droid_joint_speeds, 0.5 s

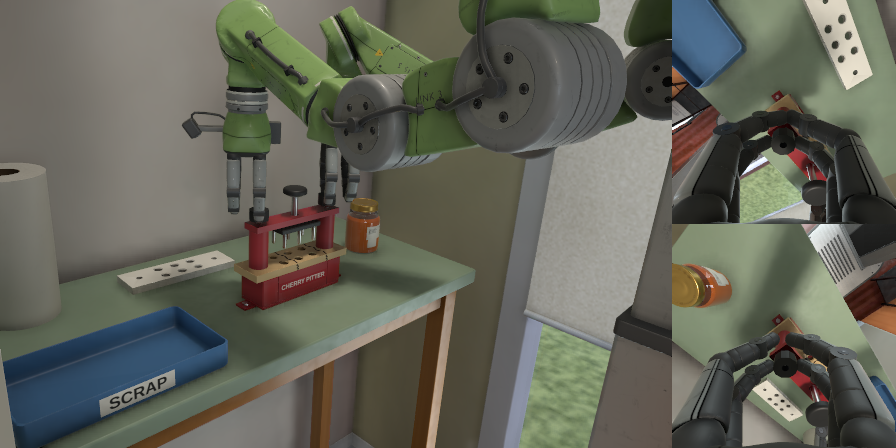R joints -25 -13 66 63 114 155 -3, 451 -25 968, 0 0 -100, -79 61 0, 5, tips 18 -12 145, 18 10 144, -18 21 147, -18 -19 147. L joints -7 -23 82 51 125 142 -86, 475 148 967, 0 0 -100, 79 -61 0, 0, tips 18 8 141, 18 -3 139, -18 -20 146, -18 19 145. Torso joints 774. Base. Camera -201 660 1246, 65 -68 -33, -71 -70 6

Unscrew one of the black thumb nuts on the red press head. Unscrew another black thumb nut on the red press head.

[0.04, 0.03, 0.24, -0.44, 0.32, -0.39, -1.94, 0.90, 0.000, -0.021, 0.008, 0.000, 0.032, 0.014, 0.000, 0.026, 0.013, 0.000, -0.024, 0.013, -0.01, -0.02, -0.31, 0.46, -0.25, 0.30, 2.00, 0.84, 0.000, 0.034, 0.015, 0.000, -0.043, 0.020, 0.000, -0.043, 0.024, 0.000, 0.043, 0.025, 0.010, 0.000, 0.000, 0.000]
